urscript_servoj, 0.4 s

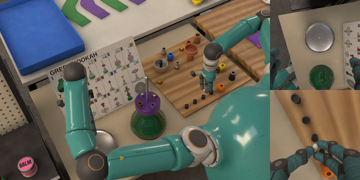R joints 100 71 -68 139 -92 88 -61, 358 -157 77, 0 0 -100, 88 -47 0, 0, tips 0 -10 144, 12 12 146, -12 3 145. L joints 131 103 -81 103 -70 103 10, 453 404 274, 1 0 -100, 93 -36 1, 126, tips 0 75 145, 12 -74 147, -12 -74 147. Torso joints 349. Base. Camera -228 661 1231, 53 -37 -76, -63 -78 -5
servoj([1.7537, 1.2399, -1.1867, 2.4188, -1.6022, 1.5291, -1.0611]) # right
rq_move(254) # right
set_thumb([0.000, -0.010, 0.144]) # right
set_index([0.012, 0.012, 0.146]) # right
set_middle([-0.012, 0.003, 0.145]) # right
servoj([2.2917, 1.8000, -1.4194, 1.7997, -1.2296, 1.8001, 0.1704]) # left
rq_move(0) # left
set_thumb([0.000, 0.075, 0.145]) # left
set_index([0.012, -0.074, 0.147]) # left
set_middle([-0.012, -0.074, 0.147]) # left
set_torso([0.349])
set_base([0.000, 0.000, 0.0000])

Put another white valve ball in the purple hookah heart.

servoj([1.7615, 1.2415, -1.1799, 2.4190, -1.5882, 1.5349, -1.0609]) # right
rq_move(255) # right
set_thumb([0.000, -0.007, 0.143]) # right
set_index([0.012, 0.008, 0.145]) # right
